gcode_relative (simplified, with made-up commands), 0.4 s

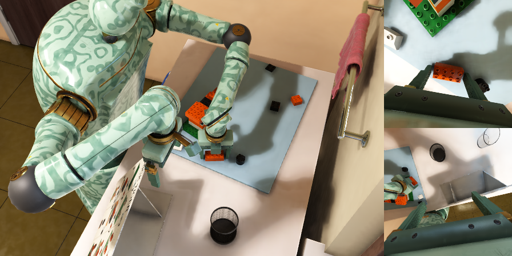R 442 -266 1051, 0 0 -100, 0 -100 0, 110. L 477 -8 711, -1 0 -100, 92 39 0, 76. Base. Camera 701 -678 1868, -24 53 -82, 92 38 -2

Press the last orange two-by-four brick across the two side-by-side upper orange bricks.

T2 G91 G1 X-0.5 Y0.5 Z-0.2 A-0.2 B0.1 C0.0 S52.5
